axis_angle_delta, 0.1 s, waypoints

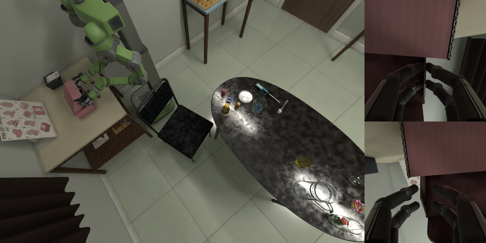R 478 -100 122, 99 -5 -9, 5 100 7, 23, tips 18 -20 147, 18 19 147, -18 19 146, -18 -19 146. L 499 104 122, 99 9 -9, -10 99 -7, 0, tips 19 6 146, 18 -7 145, -18 -7 146, -18 6 146. Base. Camera 97 1104 1092, -12 -34 -93, -78 61 -13

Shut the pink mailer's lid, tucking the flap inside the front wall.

right position: -2.4 -3.9 0.7; rotation: 0.05 -0.44 0.90 0.6; gripper: 2.9; thumb: 0.0 -0.5 -0.1; index: 0.0 0.6 0.0; middle: 0.0 0.6 0.0; ring: 0.0 -0.6 0.0
left position: 0.0 0.0 0.0; rotation: -0.16 -0.88 0.45 0.4; thumb: 0.0 -1.6 -0.9; index: 0.0 2.1 -1.2; middle: 0.0 2.5 -1.4; ring: 0.0 -2.3 -1.3
base: -0.1 0.0 0.0
